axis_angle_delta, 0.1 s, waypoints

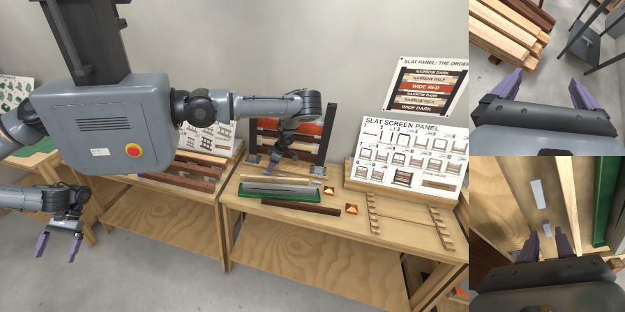R 318 -532 52, 11 29 -95, -93 38 0, 34. L -190 273 131, -78 22 -59, 11 97 22, 94. Base. Camera -659 -335 840, 81 -1 -58, -4 -100 -4

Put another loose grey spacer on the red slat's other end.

right position: 0.0 0.0 -2.5; rotation: -0.98 -0.17 -0.04 0.7
left position: -0.1 0.0 0.0; rotation: 0.26 -0.97 -0.03 0.4
base: 0.1 0.0 0.0
